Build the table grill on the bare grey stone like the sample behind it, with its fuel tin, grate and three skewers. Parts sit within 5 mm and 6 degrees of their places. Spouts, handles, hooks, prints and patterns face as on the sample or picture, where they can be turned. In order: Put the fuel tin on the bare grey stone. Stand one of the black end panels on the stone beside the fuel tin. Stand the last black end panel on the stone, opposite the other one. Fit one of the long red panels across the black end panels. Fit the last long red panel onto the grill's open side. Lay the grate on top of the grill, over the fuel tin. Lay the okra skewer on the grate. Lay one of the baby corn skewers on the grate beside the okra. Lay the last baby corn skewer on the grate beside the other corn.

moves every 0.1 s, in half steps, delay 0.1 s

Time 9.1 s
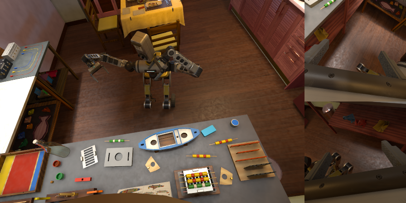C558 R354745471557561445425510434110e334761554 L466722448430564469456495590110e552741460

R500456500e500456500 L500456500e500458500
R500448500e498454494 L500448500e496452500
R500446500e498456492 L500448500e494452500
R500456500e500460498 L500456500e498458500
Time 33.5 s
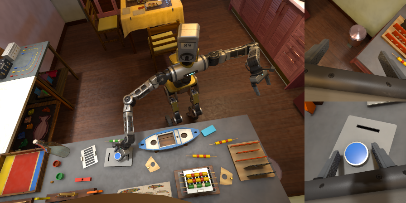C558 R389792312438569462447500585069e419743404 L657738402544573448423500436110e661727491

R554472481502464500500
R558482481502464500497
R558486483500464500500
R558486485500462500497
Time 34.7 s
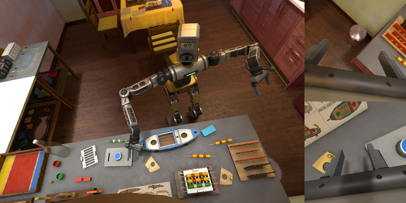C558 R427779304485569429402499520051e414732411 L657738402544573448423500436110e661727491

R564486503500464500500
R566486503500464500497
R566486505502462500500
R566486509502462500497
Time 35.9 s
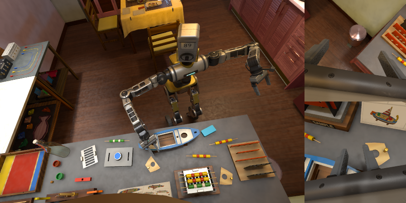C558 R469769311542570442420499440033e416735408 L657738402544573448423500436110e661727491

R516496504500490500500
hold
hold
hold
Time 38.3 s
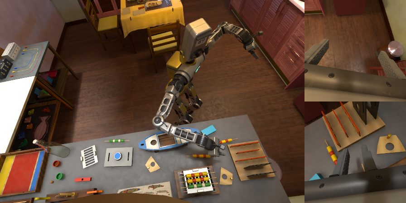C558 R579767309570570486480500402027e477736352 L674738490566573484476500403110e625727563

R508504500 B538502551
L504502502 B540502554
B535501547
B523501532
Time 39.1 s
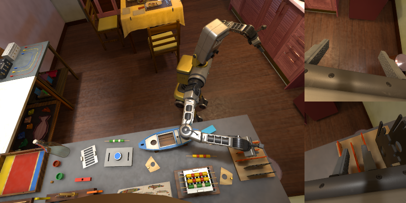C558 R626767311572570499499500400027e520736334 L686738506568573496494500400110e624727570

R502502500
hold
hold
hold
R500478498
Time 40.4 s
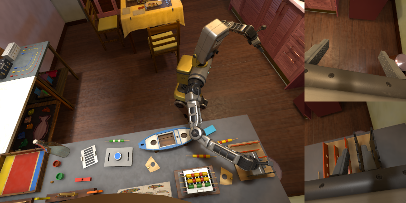C558 R628765290571570509512501401027e537744333 L686738506568573496494500400110e624727570

hold
hold
R498500500
hold
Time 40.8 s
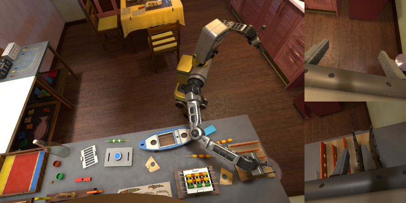C558 R628767289571570508512500401027e537744333 L686738507568573496494500400110e624727570

R502502500
R508516500
R514532502
R518544504
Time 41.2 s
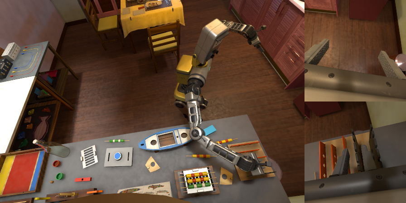C558 R629770290571570508512500401027e537745333 L686738507568573496494500400110e624727570

R518546504
R512538502
R504530500
R500516500
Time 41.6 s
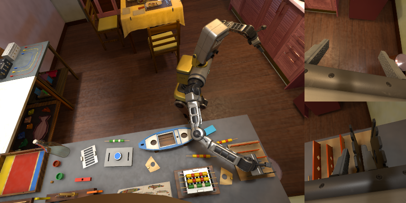C558 R632778290571570508512500401027e539748334 L686738506568573496494500400110e624727570

hold
R500500500
R500500500500502500473
hold
R500500500500500500500
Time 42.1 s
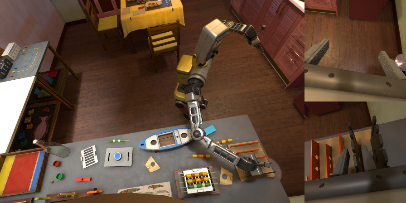C558 R632780290571570508511500401018e539749334 L686738506568573496494500400110e624727570

R500500500
hold
hold
R500480500
R500458500
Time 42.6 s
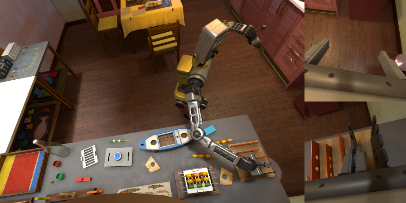C558 R632780290571570508511500401005e539749334 L686738506568573496494500400110e624727570

R500440500
R500430500
R500416500
R500406500
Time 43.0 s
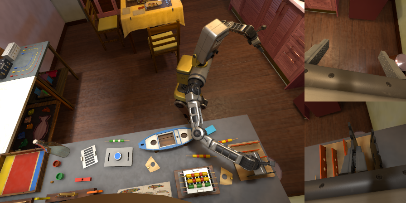C558 R632766290571570508511500401005e540745333 L686738506568573496494500400110e624727570

R500400500
R500400500
R500400500
R500400498
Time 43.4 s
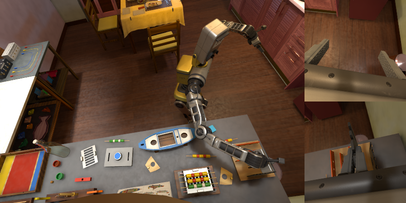C558 R631744290571570508511500401005e545738332 L686738506568573496494500400110e624727570

R496402494500504500500
R490408488500508500500
R478436474500518498500
R465466461500528498500
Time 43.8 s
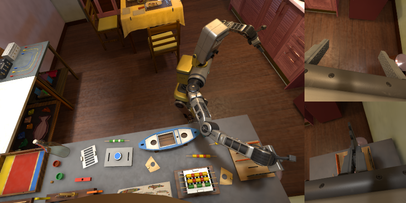C558 R630724288572570505507500400005e553726333 L686738506568573496494500400110e624727570

R459486451500534500500
R457494451500534500500
R457500453500534500500
R455502451500534500500
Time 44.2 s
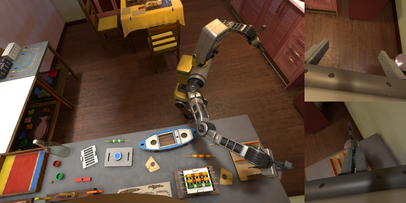C558 R621721278571570487482500402005e548724332 L686738506568573496494500400110e624727570

R455500451500534500500
R457500453500534500500
R461498459498530500500
R469498466498522500500
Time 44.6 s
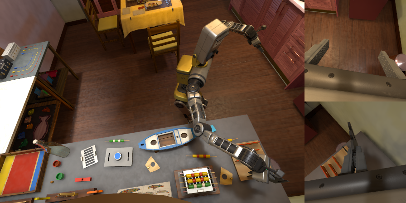C558 R612722267565570470458500409005e542725332 L686738506568573496494500400110e624727570

R484500482500512500500
hold
R498500500
hold
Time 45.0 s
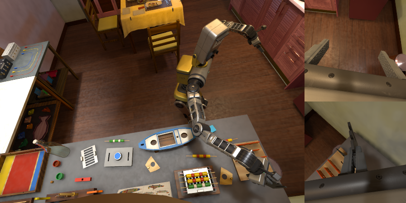C558 R609722264563570465451500413005e541725332 L686738506568573496494500400110e624727570

hold
hold
B500500498
B500500491
B500500482
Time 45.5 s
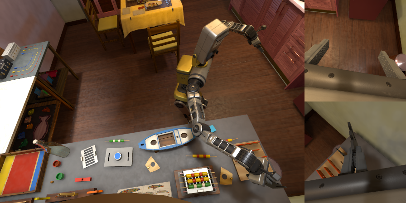C558 R608722264562570465451500413005e540725332 L686738506568573496494500400110e624727570

B500500473
R498498500 L500500498 B500500464
R498498500 B500500456
L500500498 B500500448
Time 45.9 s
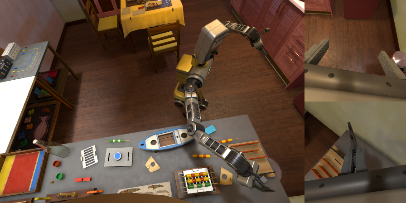C558 R593722260560570460444500417005e530725333 L689738495568573491486500401110e632727563

R498500500 B500500441
R496500500 B500500435
R496500500500502500500 B500500430
L500500500 B500500425
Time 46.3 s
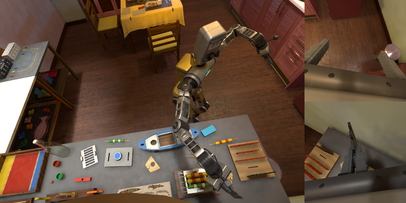C558 R556722255552570450430500428005e508725338 L693738470565573479469500405110e649727547

B500500422
B500500420
B500500419
B500500419
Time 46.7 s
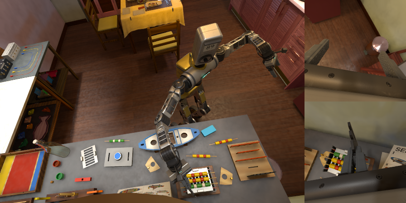C558 R507722259538570439415500447005e480725351 L691738436558573465448500415110e666727521

B500500421
B500500424
B500500427
B500500431
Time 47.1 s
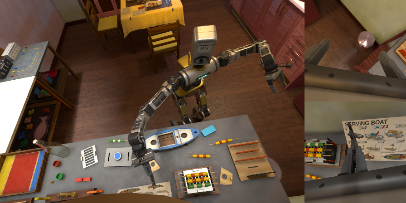C558 R460722275522570432405500469005e455725371 L680738403548573452429500430110e677727491

B500500436
B500500442
R502498500 B500500449
B500500458
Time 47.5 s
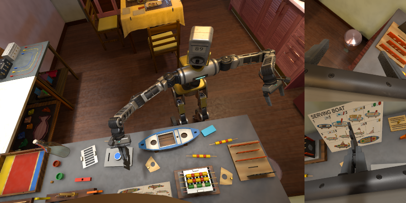C558 R424722296508570429401500488005e439725391 L666738378538573443416500445110e680727465

R502498498 B500500466
L502500502 B500500475
R502500498 B500500484
R504500498 L502500502 B500500493
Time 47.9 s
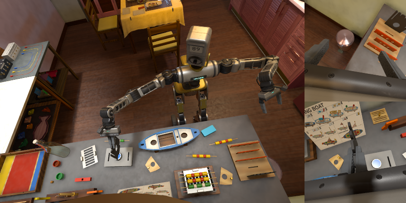C558 R407722310501570428400500499005e432725403 L656738366531573440411500454110e680727451

hold
R502498500500498500500
hold
hold
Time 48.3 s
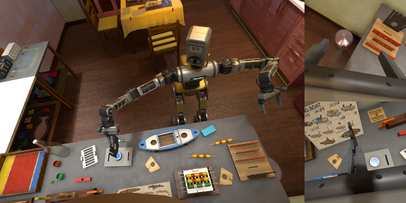C558 R406722312500570428400500500005e432725404 L655738365530573439410500456110e680727450

hold
R502518500
R502540498
R502564498
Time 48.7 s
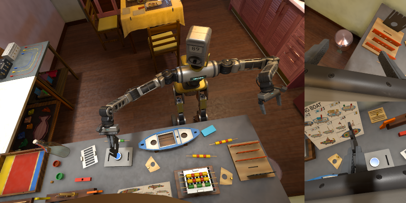C558 R406723312500570428400500500005e431726405 L655738365530573439410500456110e680727450

R504578498
R506588496
R506592496
R506592498
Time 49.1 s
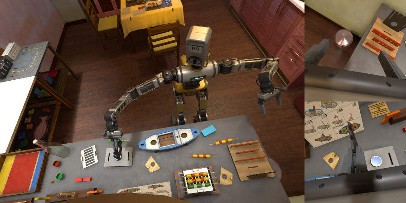C558 R407739311500569428400500500005e427733412 L655738365530573439410500456110e680727450

R506590498
R506586498500498500500
R504578496
R502560498
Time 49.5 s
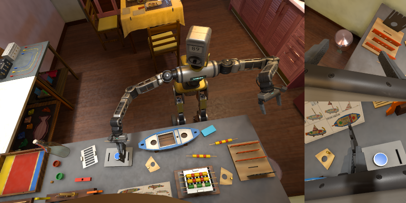C558 R408759310501569428400500499005e425736418 L655738365530573439410500456110e680727450

R504540500
R502518500
hold
hold
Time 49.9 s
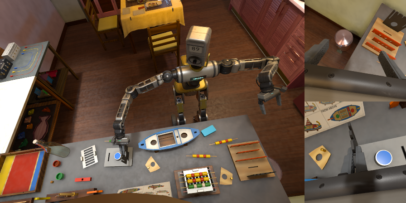C558 R409769310501569428400500499005e425738419 L655738365530573439410500456110e680727450

hold
hold
R502508500502500500500
R502518498
R502520498504502502500
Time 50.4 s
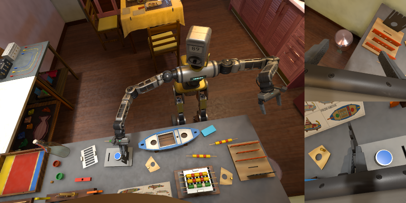C558 R409770310501570429400500499005e425738419 L655738365530573439410500456110e680727450

R502518500504502502500
R502512500502500500500
R500508500
R498502500
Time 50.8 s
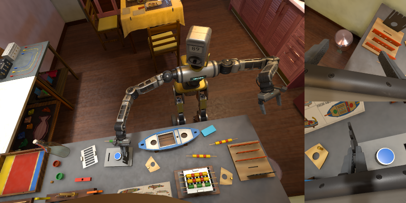C558 R409774309500572430400500499005e425739418 L655738365530573439410500456110e680727450

R496500500
R494502500
R494500500
R494498500
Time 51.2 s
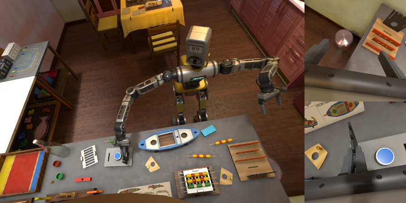C558 R409774309501572430400500499005e425739418 L655738365530573439410500456110e680727450

R494500500
R498502498
R504504496496500504500
R504506500
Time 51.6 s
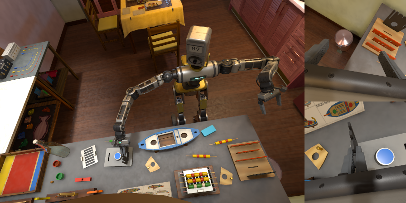C558 R409774309501571430400501499005e426739417 L655738365530573439410500456110e680727450

R502508506496500500500
R500506506496500500500
hold
hold
